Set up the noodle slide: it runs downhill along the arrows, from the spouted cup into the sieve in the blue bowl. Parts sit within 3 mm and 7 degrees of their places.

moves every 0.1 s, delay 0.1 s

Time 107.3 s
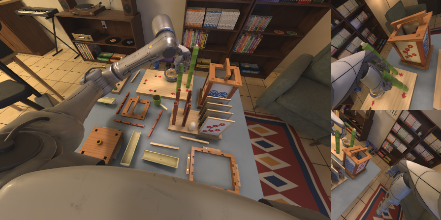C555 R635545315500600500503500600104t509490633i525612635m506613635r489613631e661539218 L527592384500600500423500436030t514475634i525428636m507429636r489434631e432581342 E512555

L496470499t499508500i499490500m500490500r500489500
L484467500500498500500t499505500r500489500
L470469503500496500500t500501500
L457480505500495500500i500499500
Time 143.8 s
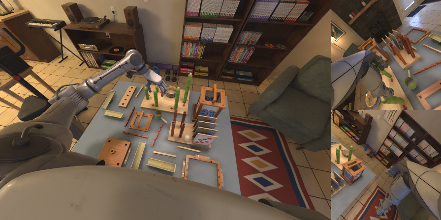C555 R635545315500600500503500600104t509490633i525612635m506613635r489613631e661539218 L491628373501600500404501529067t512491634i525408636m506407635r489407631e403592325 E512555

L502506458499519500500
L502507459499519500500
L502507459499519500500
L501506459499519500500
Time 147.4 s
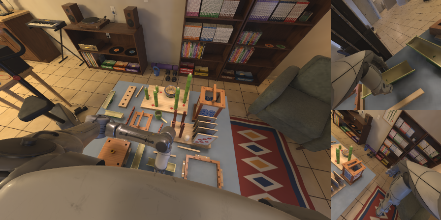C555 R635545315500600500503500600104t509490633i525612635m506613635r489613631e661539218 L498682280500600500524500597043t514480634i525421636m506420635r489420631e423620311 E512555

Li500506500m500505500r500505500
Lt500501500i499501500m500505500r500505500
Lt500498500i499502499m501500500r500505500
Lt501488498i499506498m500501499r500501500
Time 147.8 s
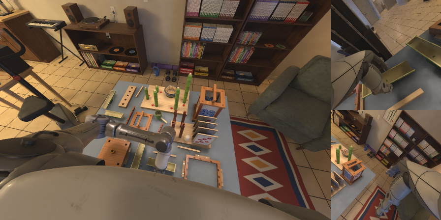C555 R635545315500600500503500600104t509490633i525612635m506613635r489613631e661539218 L498682280500600500524500597038t514479634i525425636m506425635r489425631e423620311 E512555

Lt502479496i499511498m500502499r500501500
Lt502474494i499513497m499506498r500503499
Lt502476494
Lt502476494i499515496m500507498
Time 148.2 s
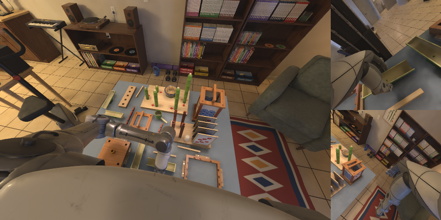C555 R635545315500600500503500600104t509490633i525612635m506613635r489613631e661539218 L498682280500600500524500597035t514477634i525425636m506425635r489425632e423620311 E512555

Lt502477494
L499498499t502477494
L499491499t502476494
L499483499t502476494
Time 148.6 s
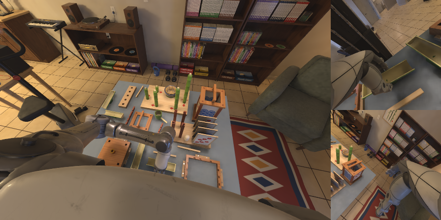C555 R635545315500600500503500600104t509490633i525612635m506613635r489613631e661539218 L498682280500600500524500597035t514477634i525426636m507426635r489426632e423620311 E512555

L499476499t502476494
L498471501500499500500t502476494e498493507
L495468509500495500500t502476494
L491469517500490500500t502476494
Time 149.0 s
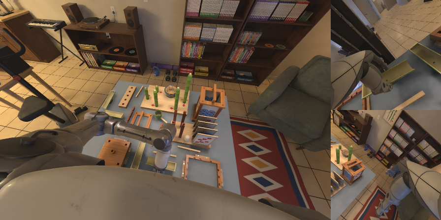C555 R635545315500600500503500600104t509490633i525612635m506613635r489613631e661539218 L498672280500600500523500597035t514477634i525426636m507426635r489426631e422618314 E512555

L487477524500485500500t502476494
L484485528500482500500t502476494
L484489529500481500500t502476494
L485490530500481500500t502476494
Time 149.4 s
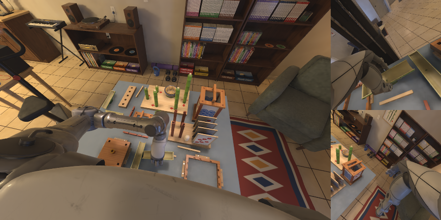C555 R635545315500600500503500600104t509490633i525612635m506613635r489613631e661539218 L494662288501600500507500600035t514477634i525426636m507426635r489426631e411611316 E512555

L485490530500482500500t502476494
L486489530500482500500t502476494
L486489530500481500500t501476494
L486489529500481500500t501476494
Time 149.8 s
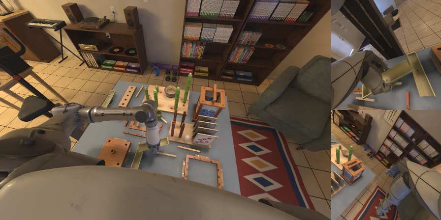C555 R635545315500600500503500600104t509490633i525612635m506613635r489613631e661539218 L487657303500600500475500597035t514477634i525426636m507426635r489426631e399603314 E512555

L486489529500482500500t501476494
L487489530501482500500t501476494
L488489530501481500500t501476494e485490493
L489490530500481500500t501476494
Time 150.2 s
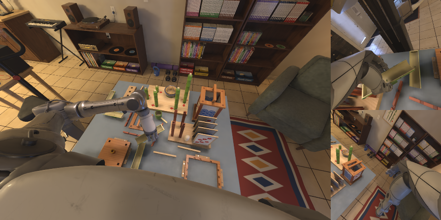C555 R635545315500600500503500600104t509490633i525612635m506613635r489613631e661539218 L481652316500600500449501586035t514477634i525426636m507426635r489426631e390596311 E512555

L490490529500482500500t501476494
L490489530501482500500t501476494
L491489530501482500500t501476494
L492489529500482500500t501476494
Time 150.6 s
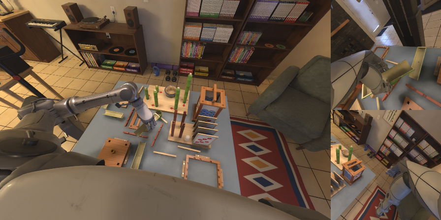C555 R635545315500600500503500600104t509490633i525612635m506613635r489613631e661539218 L477648330500600500427500568035t514477634i525426636m507426635r489426631e384592309 E512555

L493489529500481500500t501476494
L493489530501481500500t501476494
L494489530501482500500t501476494
L495489530501482500500t501476494
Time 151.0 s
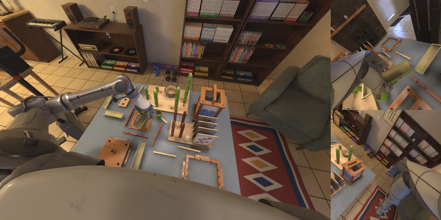C555 R635545315500600500503500600104t509490633i525612635m506613635r489613631e661539218 L474643343500600499410500545035t514477634i525426636m507426635r489426631e382588308 E512555

L496489530501481500500t501476494
L497488530501481500500t501476494
L498488530500482500500t501476494
L499489530500482499500t501476494
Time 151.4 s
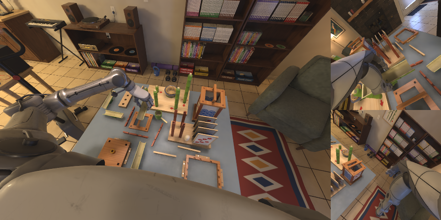C555 R635545315500600500503500600104t509490633i525612635m506613635r489613631e661539218 L472639357500600500402500518035t514477634i525426636m507426635r489426631e381586309 E512555

L500489530501482500500t501476494
L501489530501481500500t501476494
L502489530501481500500t501476494
L502488529501482500500t501476494
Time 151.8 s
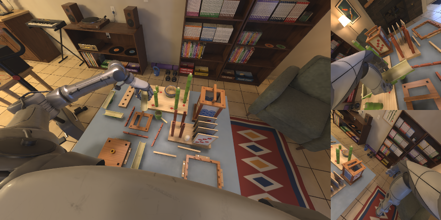C555 R635545315500600500503500600104t509490633i525612635m506613635r489613631e661539218 L472634371500600499401500489035t514477634i525426636m507426635r489426631e383586311 E512555

L503489530501482500500t501476494
L504489530501481500500t501476494
L505489530501481500500t501476494r500504499
L506489530501482500500t501476494
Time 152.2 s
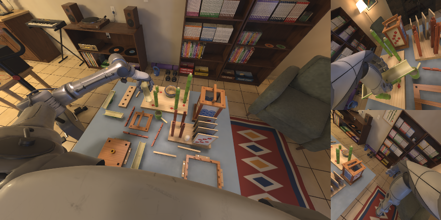C555 R635545315500600500503500600104t509490633i525612635m506613635r489613631e661539218 L474629384501600499407500462035t514477634i525426636m507426635r489426631e387587315 E512555

L506489530501482501500t501476494
L507489530501481501500t501476494
L507493530501481500500t501476494
L508499531501481500500t501476494
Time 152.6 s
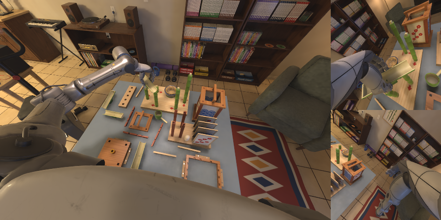C555 R635545315500600500503500600104t509490633i525612635m506613635r489613631e661539218 L476625398500600499422500438035t514477634i525426636m507426635r489426631e395588321 E512555

L509510531501482500500t501476494
L509520530501482501500t501476494
L509526530501481501500t501476494
L510528530501481500500t501476494
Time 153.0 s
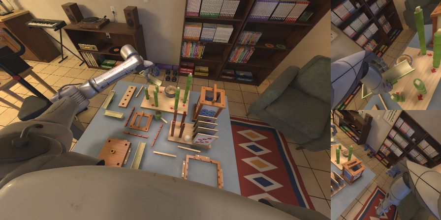C555 R635545315500600500503500600104t509490633i525612635m506613635r489613631e661539218 L480629412501600499442500418035t514477634i525426636m507426635r489426631e406592327 E512555

L510529530501482500500t501476494
L510529530501482501500t501476494
L510530527501483501500t501476494
L509532523502485501500t501476494
